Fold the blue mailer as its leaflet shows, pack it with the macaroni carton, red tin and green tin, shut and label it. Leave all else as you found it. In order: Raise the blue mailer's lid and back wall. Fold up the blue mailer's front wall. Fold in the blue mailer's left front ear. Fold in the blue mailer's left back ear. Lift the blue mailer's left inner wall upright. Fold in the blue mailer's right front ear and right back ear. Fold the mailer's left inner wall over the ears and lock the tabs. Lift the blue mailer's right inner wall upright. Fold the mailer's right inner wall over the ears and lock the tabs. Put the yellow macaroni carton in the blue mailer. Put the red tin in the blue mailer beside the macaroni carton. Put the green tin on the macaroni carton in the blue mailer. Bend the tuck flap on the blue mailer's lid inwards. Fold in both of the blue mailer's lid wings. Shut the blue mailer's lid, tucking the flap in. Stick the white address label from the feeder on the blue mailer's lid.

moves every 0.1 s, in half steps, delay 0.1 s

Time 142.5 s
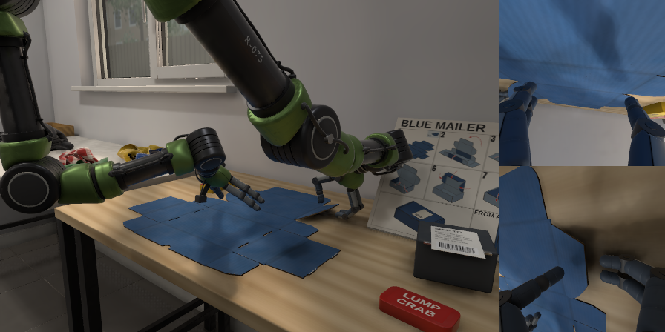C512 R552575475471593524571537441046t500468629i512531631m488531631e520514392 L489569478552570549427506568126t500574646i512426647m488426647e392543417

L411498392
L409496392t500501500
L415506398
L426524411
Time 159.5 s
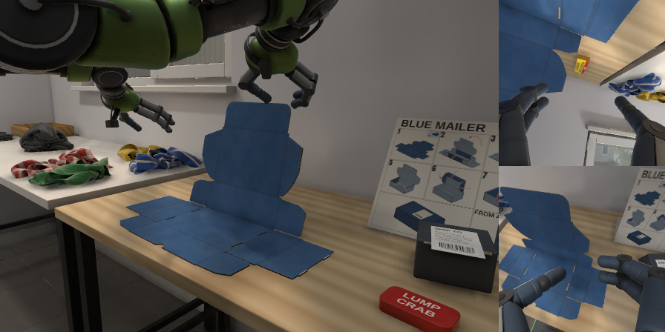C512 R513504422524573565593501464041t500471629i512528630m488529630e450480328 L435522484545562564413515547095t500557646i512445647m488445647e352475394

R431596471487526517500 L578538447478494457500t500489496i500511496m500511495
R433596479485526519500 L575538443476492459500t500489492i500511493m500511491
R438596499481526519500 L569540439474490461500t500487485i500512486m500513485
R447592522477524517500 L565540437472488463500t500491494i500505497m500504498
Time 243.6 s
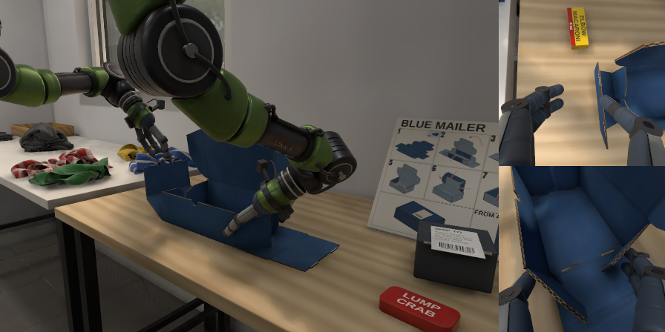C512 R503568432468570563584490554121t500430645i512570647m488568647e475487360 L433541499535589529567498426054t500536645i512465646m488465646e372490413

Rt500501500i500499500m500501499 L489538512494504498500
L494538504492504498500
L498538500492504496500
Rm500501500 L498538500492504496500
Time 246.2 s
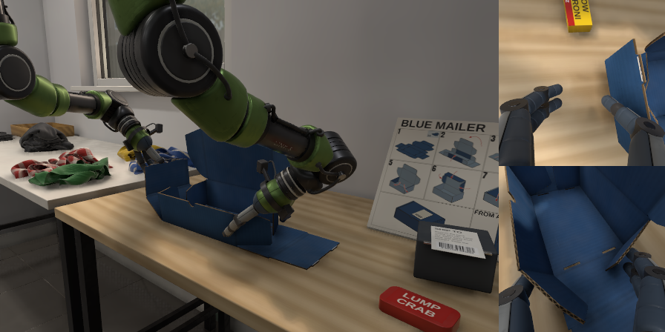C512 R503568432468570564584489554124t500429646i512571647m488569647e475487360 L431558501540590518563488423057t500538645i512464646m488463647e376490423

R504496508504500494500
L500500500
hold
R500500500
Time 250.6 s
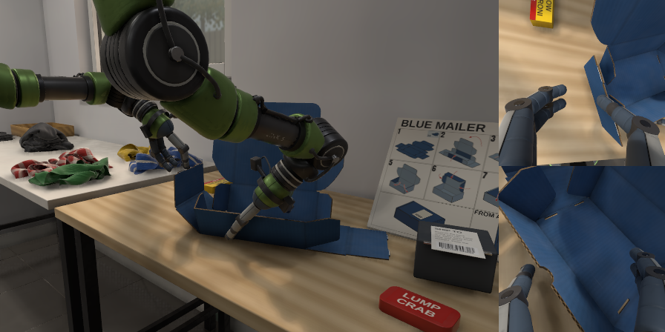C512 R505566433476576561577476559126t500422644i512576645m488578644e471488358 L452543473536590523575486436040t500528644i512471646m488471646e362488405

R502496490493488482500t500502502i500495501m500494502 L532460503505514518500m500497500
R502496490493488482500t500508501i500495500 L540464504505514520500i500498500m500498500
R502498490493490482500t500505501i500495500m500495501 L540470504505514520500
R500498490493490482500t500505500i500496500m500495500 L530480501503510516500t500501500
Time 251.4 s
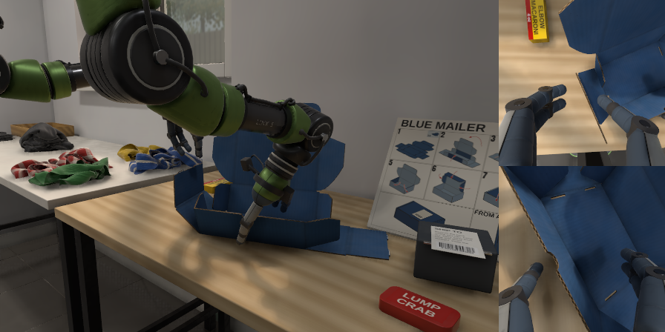C512 R506566430486584552562467571115t500433646i512563647m488566647e466489355 L460535474524594524569500427046t500532646i512469646m488469646e370490416

R502496490493490482500t500504500i500496500m500496500
R502496490493490482500t500504500i500496500m500497500
R502498490491488482500t500504500i500496500m500497500
R500498490491488482500t500504500i500496500m500497500
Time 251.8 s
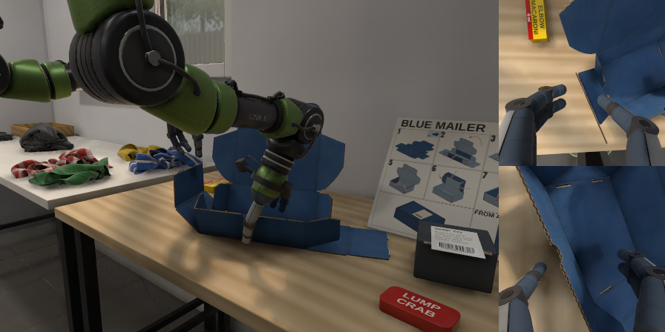C512 R507566429492587548554464576105t500438646i512559647m488561647e464489354 L460535474524594524569500427046t500532646i512469646m488469646e370490416

R500498490493490482500t500503500i500496500m500497500
R500496490493490482500t500503500i500496500m500496500
R502496490493490482500t500504500i500495500
R502496490493490482500i500495500m500496500
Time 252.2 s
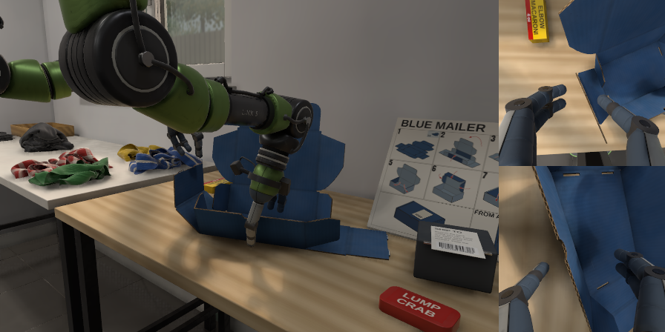C512 R507565427498590543546462581097t500442646i512554647m488558647e462489353 L460535474524594524569500427046t500532646i512469646m488469646e370490416

R502498490493488482500t500504500i500495500m500496500
R500498490493488482500t500504500i500495500
R500498490493488482500i500495500m500496500
R500496490493490482500t500504500i500495500m500496500
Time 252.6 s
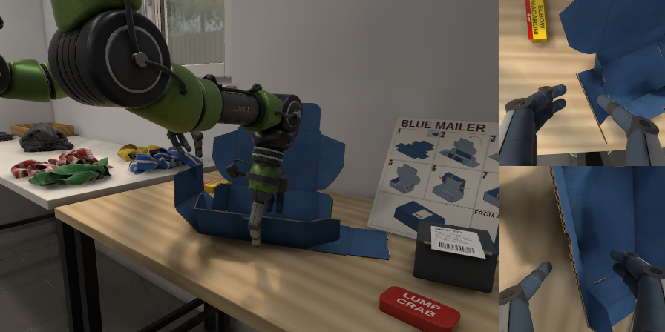C512 R508565425505592540536461585087t500447646i512548647m488554647e460489351 L460535474524594524569500427046t500532646i512469646m488469646e370490416

R502496490493490484500t500504500i500495500m500496500
Rt500504500i500495500m500496500
R500498496t500504500i500495500m500496500
Rt500504500i500495500m500496500
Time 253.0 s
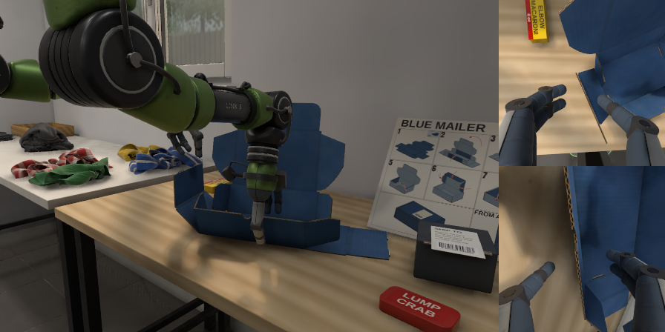C512 R509565424511592537528462588077t500451646i512543647m488549647e459490350 L460535474525594524569500427046t500532646i512469646m488469646e370490416

R498500498500500498500t500504500i500495500m500496500
Rt500504500i500495500m500496500
Rt500504500i500495500m500496500
Rt500504500i500495500m500495500
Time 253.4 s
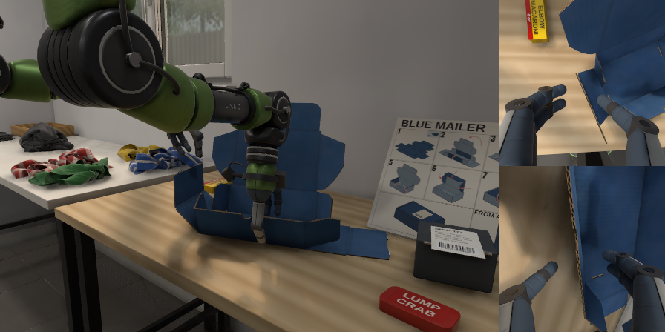C512 R509565424512592537528462588068t500456646i512537647m488544647e459490350 L460535474524594524569500427046t500532646i512469646m488469646e370490416

Rt500504500i500495500m500495500
Rt500505500i500495500m500495500
Rt500505500i500495500m500495500
Rt500505500i500495500m500495500
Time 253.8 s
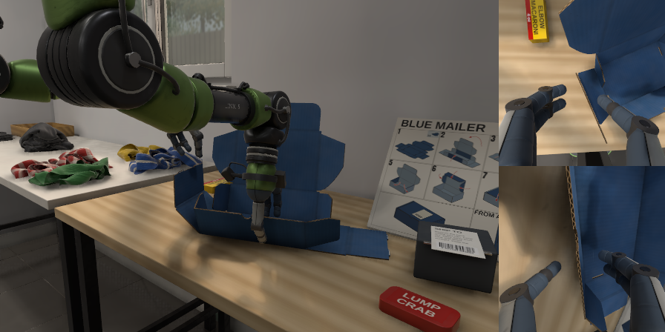C512 R509565424512592537528462588057t500461646i512531647m488539647e459490350 L460535474525594524569500427046t500532646i512469646m488469646e370490416

Rt500505500i500495500m500495500
Rt500505500i500495500m500495500
Rt500506500i500495500m500495500
Rt500506500i500495500m500494500
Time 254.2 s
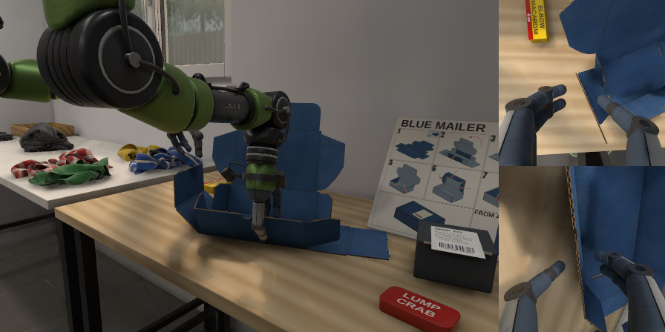C512 R509565424512592537528462588045t500467646i512526647m488533647e459490350 L460535474525594524569500427046t500532646i512469646m488469646e370490416

Rt500506500i500495500m500494500
Rt500506500i500495500m500494500
Rt500506500i500495500m500494500
Rt500506500i500495500m500494500
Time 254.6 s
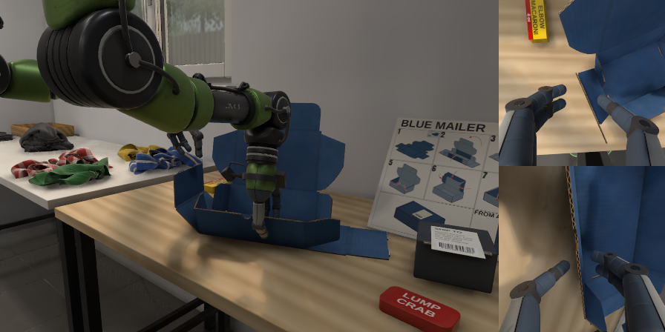C512 R509565424512592537528462588032t500474646i512520647m488527647e459490350 L460535474525594524569500427046t500532646i512469646m488469646e370490416

Rt500506500i500495500m500494500
Rt500506500i500495500m500494500
Rt500506500i500495500m500494500
Rt500506500i500495500m500494500
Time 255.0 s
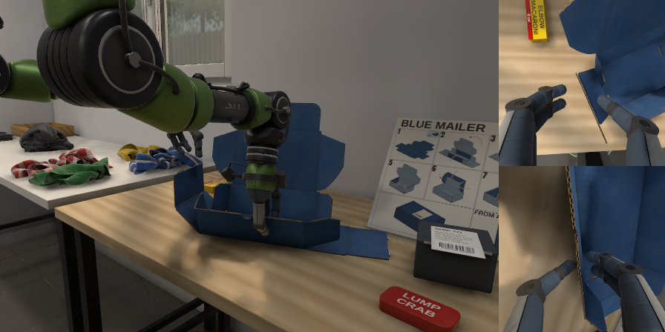C512 R509565424512592537528462588018t500482646i512514647m488520647e459490350 L460535474525594524569500427046t500532646i512469646m488469646e370490416

Rt500506500i500494500m500494500
Rt500506500i500494500m500494500
Rt500506500i500494500m500494500
Rt500506500m500494500
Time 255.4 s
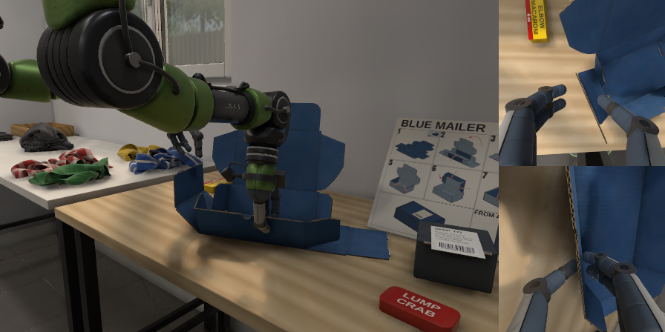C512 R509565424512592537528462588004t500489646i512508647m488513647e459490350 L460535474525594524569500427046t500532646i512469646m488469646e370490416

Rt500501499i500499499m500494499
Rt500504498i500497498
Rt500512494i500490495m500493496
Rt500520490i500484493m500488494
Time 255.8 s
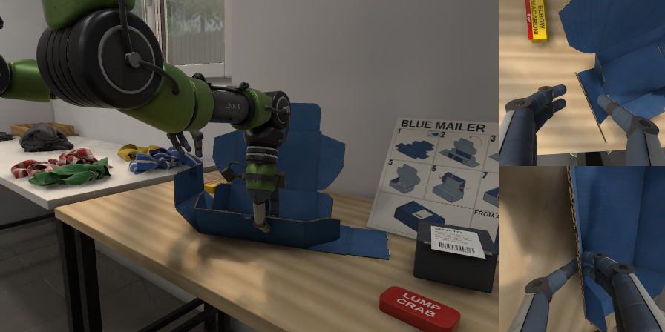C512 R509565424512592537528462588000t500490646i512507647m488507647e459490350 L460535474525594524569500427046t500532646i512469646m488469646e370490416

Rt500524486i500480490m500484491
Rt500523487m500484492
Ri500480490
hold
R492498500500502500500
R484500503500504500500
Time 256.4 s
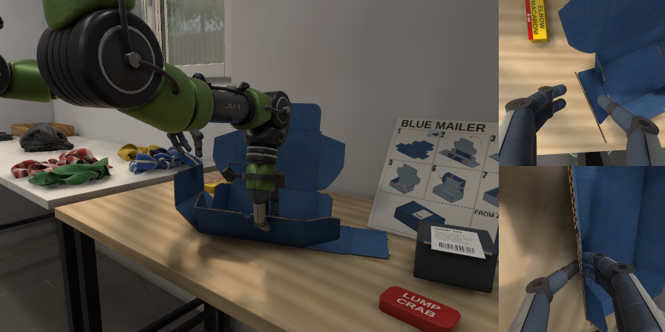C512 R509565424512592537528462588000t500492645i512506647m488507646e459490350 L460535474525594524569500427046t500532646i512469646m488469646e370490416

R470500507500510500500
R455500512500514500500
R441498517500518500500
R431498521500522500500
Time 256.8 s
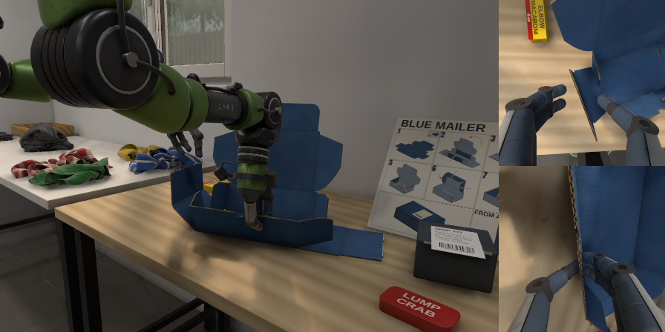C512 R505565425513592536532462587000t500492645i512506647m488507646e458490349 L460535474524594524569500427046t500532646i512469646m488469646e370490416

R421498524500526500500
R415500528500528500500
R411500530500528500500
R410498532500528500500
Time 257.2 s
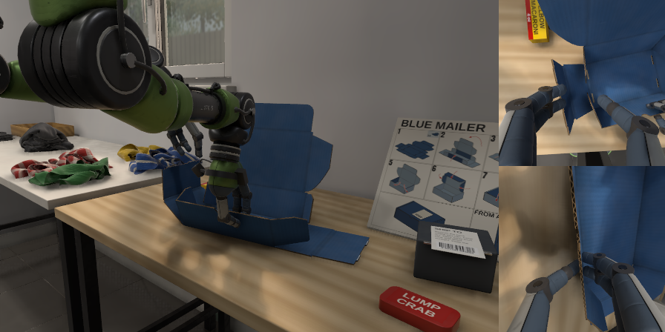C512 R491565430519592533545462580000t500492645i512506647m488507646e456490347 L460535474524594524569500427046t500532646i512469646m488469646e370490416

R412498532500528502500
R414498534500528502500
R421500530500526502500
R429500529500524500500
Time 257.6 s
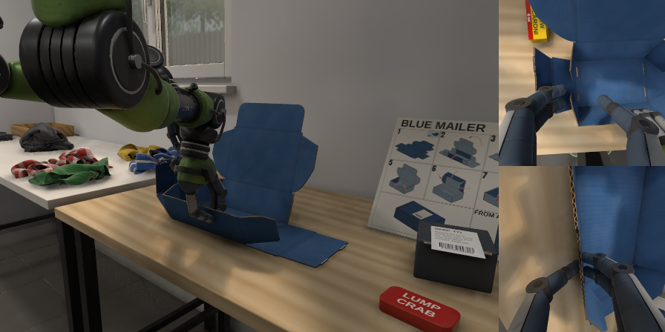C512 R477565435524592529558462572000t500492645i512506647m488507646e456490348 L460535474524594524569500427046t500532646i512469646m488469646e370490416

R441498523500520500500
R451498520502516502500
R467498513502510502500
hold
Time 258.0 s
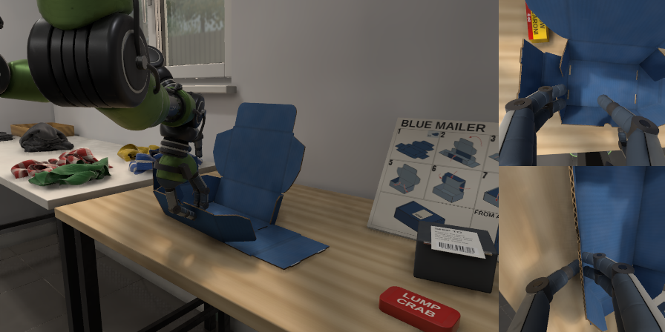C512 R467565439528592527566462565000t500492645i512506647m488507646e456490351 L460535474525594524569500427046t500532646i512469646m488469646e370490416

R494500502500502500500
hold
hold
hold
R492498494498500502500
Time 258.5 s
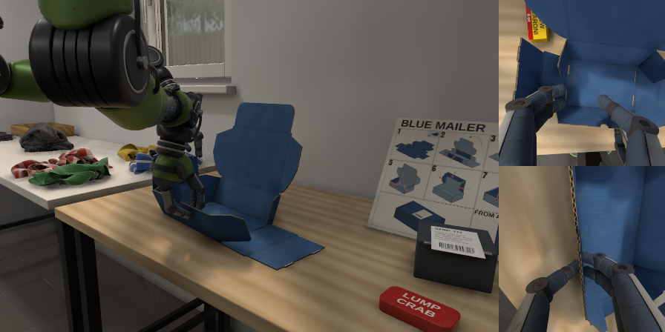C512 R466565440528592526567462563000t500492645i512506647m488507646e456490352 L460535474525594524569500427046t500532646i512469646m488469646e370490416

R485498487
R477498483496500504500
R477498481
R483498485
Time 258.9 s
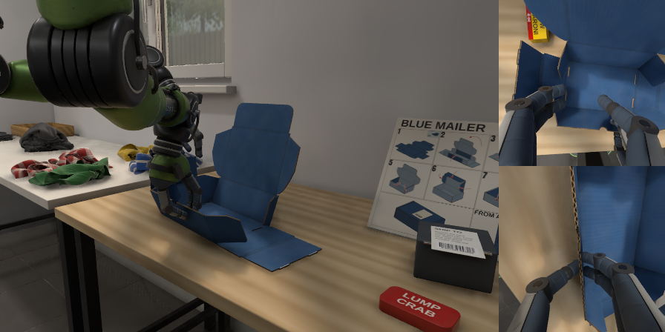C512 R463565438527593525568463564000t500492645i512507647m488506646e456490351 L460535474525594524569500427046t500532646i512469646m488469646e370490416

Rt500522488i500479489
hold
hold
Rt500517492i500484493m500488495
Rt500506498i500494498m500496499
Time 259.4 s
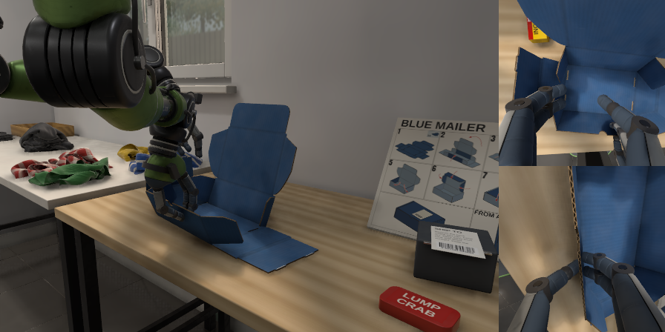C512 R462565437526593524568464564000t500492645i512506647m488506646e455490350 L460535474525594524569500427046t500532646i512469646m488469646e370490416

Rt500499500i500501500m500501500
Rt500498500i500502500m500502500
Rt500497499i500503499m500503499
Rt500497499i500504499m500504499
Rt500488500i500513500m500512501
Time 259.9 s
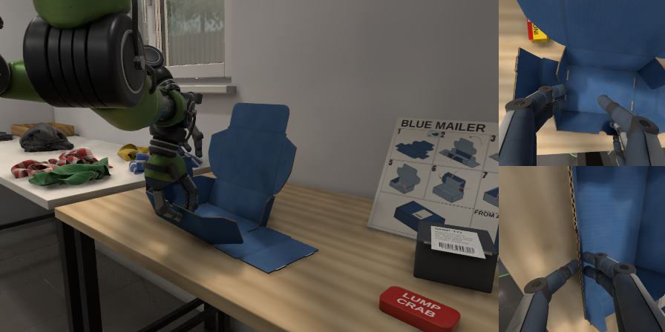C512 R462565437526593524568464564002t500489646i512509647m488509646e455490350 L460535474525594524569500427046t500532646i512469646m488469646e370490416

Rt500481500i500520500m500520501
Rt500475500i500525500m500526501
Rt500474500i500527500m500528500
Rt500473500i500528500m500528500
